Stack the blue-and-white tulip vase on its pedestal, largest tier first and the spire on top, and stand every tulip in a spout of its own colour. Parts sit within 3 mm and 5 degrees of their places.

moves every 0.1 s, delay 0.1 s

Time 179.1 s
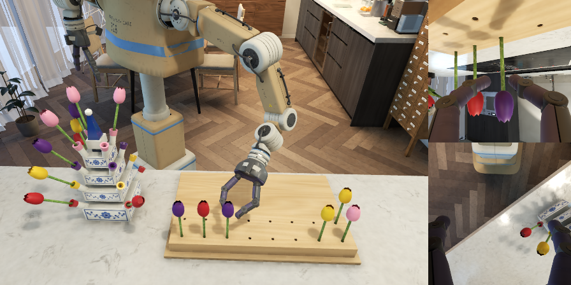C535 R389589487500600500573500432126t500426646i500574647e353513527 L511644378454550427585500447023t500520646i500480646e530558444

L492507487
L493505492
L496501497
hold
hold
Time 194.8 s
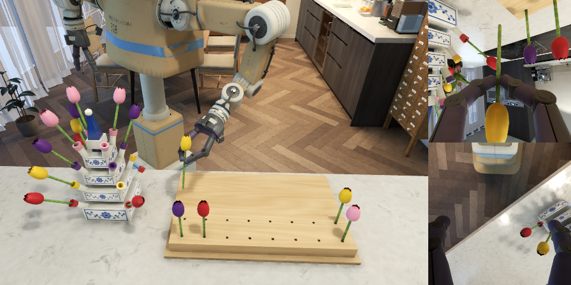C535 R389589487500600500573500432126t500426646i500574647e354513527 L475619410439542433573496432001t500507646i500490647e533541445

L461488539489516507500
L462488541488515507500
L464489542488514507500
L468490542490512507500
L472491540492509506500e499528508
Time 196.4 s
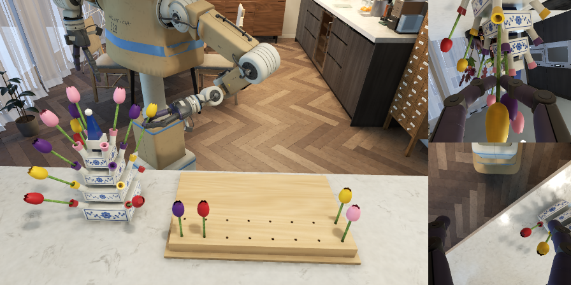C535 R389589487500600500573500432126t500426646i500574647e354513527 L447614440416516448550485415001t500507646i500490647e531567449

L499504498504503502500e502493499
L497508495e502497501
L495511495502501500500
L493512495
L493512495
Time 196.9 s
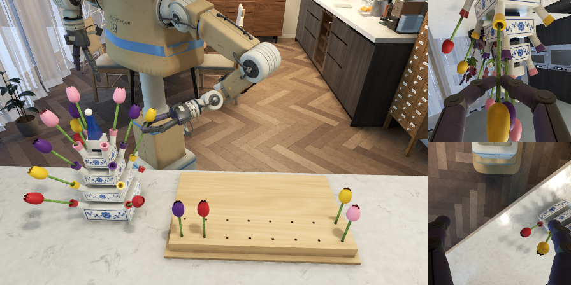C535 R389589487500600500573500432126t500426646i500574647e354513527 L445618438414516451548490413001t500508646i500490647e531568450

L494511495
L494510497
L495508498
L496506498
L498503500
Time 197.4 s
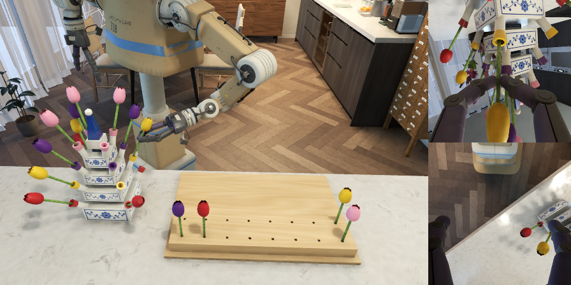C535 R389589487500600500573500432126t500426646i500574647e354513527 L442624435414516451548490413001t500508646i500490647e529572450

hold
hold
hold
hold
Lt500496498i500508497
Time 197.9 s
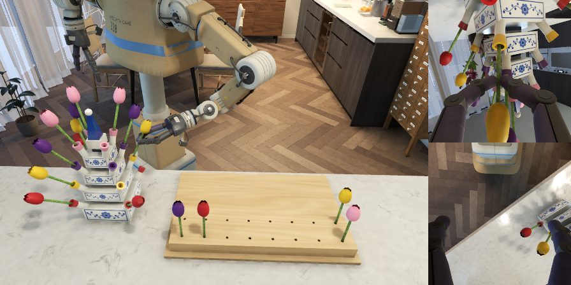C535 R389589487500600500573500432126t500426646i500574647e354513527 L442625435414517451548490413001t500508646i500490647e529572450

Lt500499499i500503499
Lt500501500i500499500
Lt500503500i500497500
Lt500505500i500495500
Lt500512500i500489500
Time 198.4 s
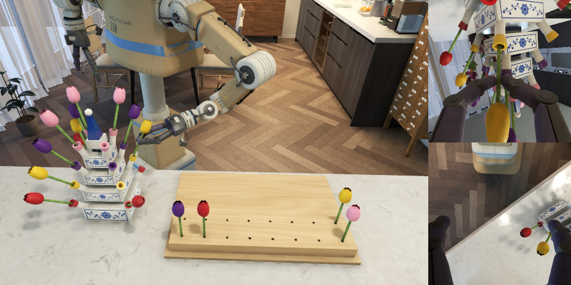C535 R389589487500600500573500432126t500426646i500574647e354513527 L442625435414517451548490413005t500510646i500488647e529572450

Lt500509500i500493500
hold
hold
hold
L501498502
L507497506
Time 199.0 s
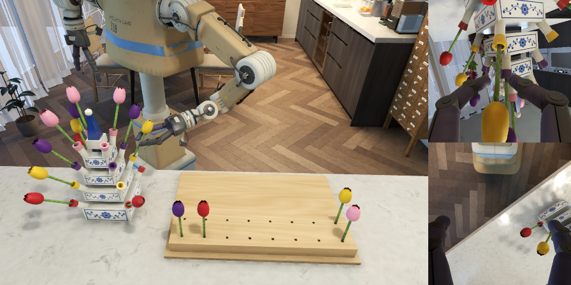C535 R389589487500600500573500432126t500426646i500574647e354513527 L442625435414517451548490413022t500520646i500481647e529572450

L514496509
L517498508e508494505
L517501504500499500500e508496507
L520509495502497499500e507497507
L525514486503494498500e507497507
